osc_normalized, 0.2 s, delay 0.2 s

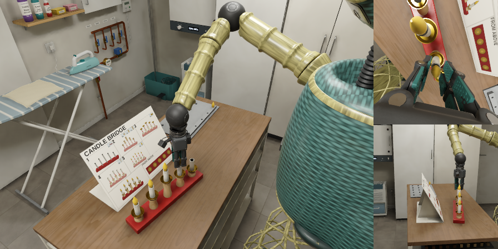R 571 75 182, 0 0 -100, 71 -70 0, 28. Base. Camera 142 716 947, 42 -69 -60, -86 -51 -1

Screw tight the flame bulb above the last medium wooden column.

[0.000, 0.000, 0.000, 0.000, 0.000, -0.008, 1.00, 0.000, 0.000, 0.000]
